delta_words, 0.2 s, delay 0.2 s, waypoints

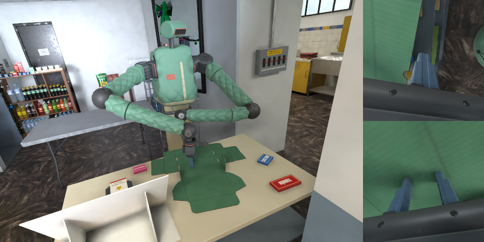R -4 661 923, 0 100 0, -10 0 -99, 42. L -40 672 1135, 6 95 -32, -15 33 93, 0. Base. Camera 676, -4 39 92, 100 10 0

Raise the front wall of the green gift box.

R down 12 away 1 tipaway 0 open 1 L right 1 down 10 near 5 tipnear 3 B500500500
